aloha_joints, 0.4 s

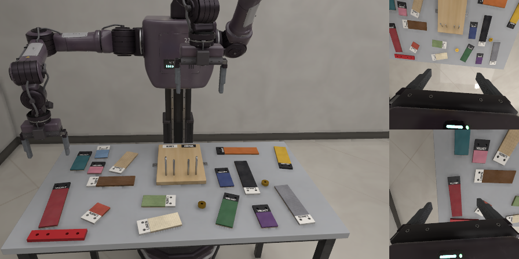R joints 100 87 -107 102 -83 -1 99, 389 -470 1021, 0 0 -100, -11 99 0, 110. L joints 142 5 -124 80 -75 55 156, 503 35 1293, 0 0 -100, 0 100 0, 110. Torso joints 841. Base. Camera 1238 -56 1553, -88 10 -47, 9 100 3
[2.481, 0.088, -2.171, 1.397, -1.303, 0.968, 2.725, 1.00, 1.751, 1.517, -1.875, 1.783, -1.442, -0.019, 1.728, 1.00, 0.841, 0.000, 0.000, 0.000]

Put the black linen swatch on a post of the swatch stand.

[2.489, 0.146, -2.179, 1.488, -1.256, 0.933, 2.595, 0.64, 1.750, 1.516, -1.873, 1.785, -1.443, -0.019, 1.730, 1.00, 0.841, 0.000, 0.000, 0.000]
